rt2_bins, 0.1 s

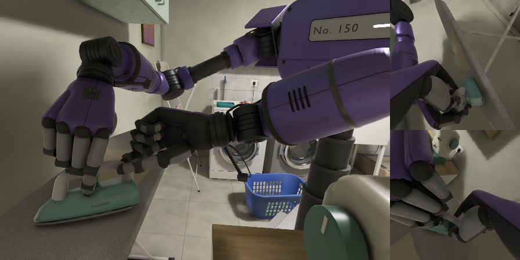R 896 -301 856, 18 -6 -98, 48 88 4, 16, tips 25 53 217, 27 115 219, 12 77 118, -17 72 105, -38 71 96. L 816 -280 876, 92 -23 -33, 24 97 -1, 5, tips 19 -60 216, 29 -103 219, 11 -79 110, -18 -75 98, -39 -73 89. Camera 1043 200 1132, -67 -68 -29, -72 69 4

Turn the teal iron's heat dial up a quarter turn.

0 128 128 128 127 129 142 231 128 128 128 128 128 128 128 128 128 128 128 128 128 128 128 128 128 128 128 128 128 255 128 128 128 128 128 128 128 128 128 128 128 128 128 128 128
